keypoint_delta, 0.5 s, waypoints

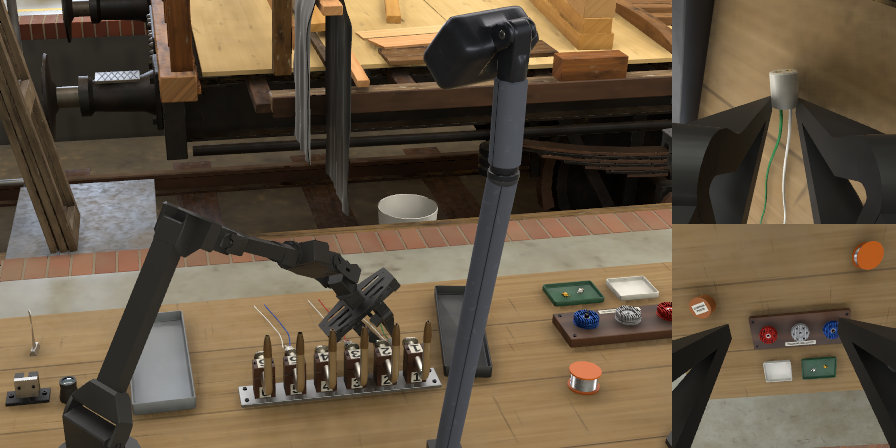R 582 658 1501, 1 100 -3, -99 0 -15, 66. L 92 959 1560, 51 82 25, -75 57 -35, 15. Camera 981, 0 43 90, 100 -1 0

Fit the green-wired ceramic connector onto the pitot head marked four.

R500500500500500500500500501 L511454508471512481470526477
